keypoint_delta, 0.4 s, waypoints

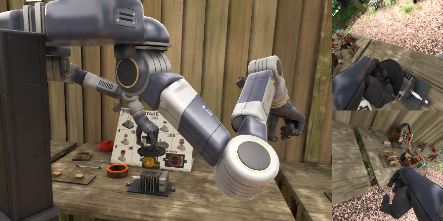R 340 222 735, 0 100 0, 86 0 51, 11, tips 17 29 107, 18 66 108, 6 44 74, -10 40 66, -21 39 59. L -73 360 1042, 0 100 1, -79 0 62, 10, tips 18 -29 106, 18 -65 108, 6 -43 74, -10 -41 65, -22 -39 60. Base. Camera 533, 1 18 98, 100 -3 0

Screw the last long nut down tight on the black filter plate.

R501500500496501498504501502t499500500i500500500m500500500r500500500l500500500 L500500501499499484502499513t500500500i500500500m500500500r500500500l500500500 B500500500
